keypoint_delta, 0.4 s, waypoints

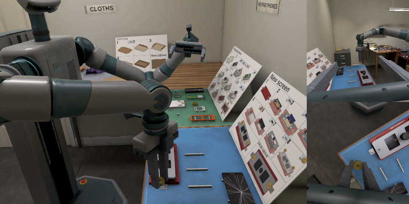R -15 483 522, 0 100 0, 67 0 75, 27. L 125 264 1029, -22 7 -97, -97 -12 21, 128. Camera 576, -3 42 91, 100 7 0

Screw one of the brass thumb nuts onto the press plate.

R506500548528499499472499503 L500500501500500499500500499
